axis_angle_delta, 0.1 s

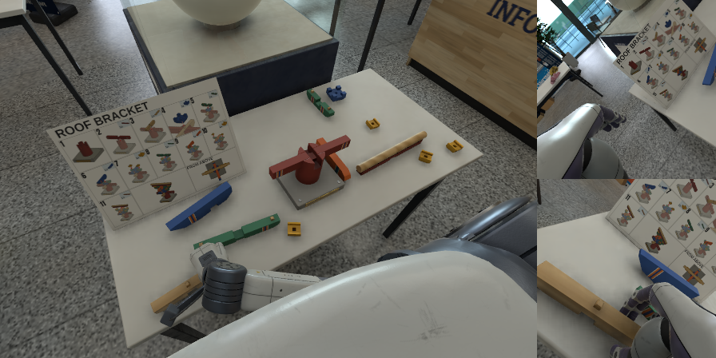R 350 6 760, -1 0 -100, 99 11 -1, 40, tips 15 20 125, 23 75 126, 6 74 126, -10 40 67, -22 39 60. L 430 350 1044, 0 0 -100, -94 34 0, 96, tips 15 12 123, 21 -106 124, 4 -106 125, -13 -107 122, -28 -104 102. Base. Camera 114 -34 1436, 51 -27 -82, -47 -88 0

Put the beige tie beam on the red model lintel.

right position: 0.0 0.0 0.0; gripper: 2.4; thumb: 0.0 1.0 0.0; index: 0.0 -1.1 0.0; middle: 0.0 -1.0 0.0; ring: 0.0 0.0 0.0; little: 0.1 0.0 0.0
